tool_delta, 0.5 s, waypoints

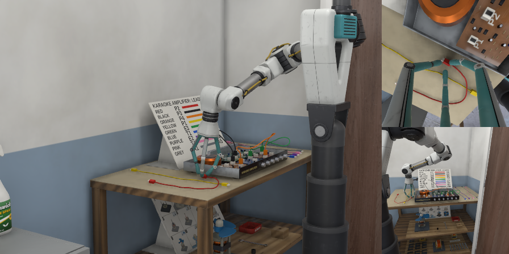R 43 481 2070, -13 99 8, 77 15 -61, 24, tips 0 -18 200, 16 9 200, -16 9 199. Base. Camera 1345, 0 15 99, 100 0 0

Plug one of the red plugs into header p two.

R494501502500500500499t500500500i499500500m499501500 B500500500
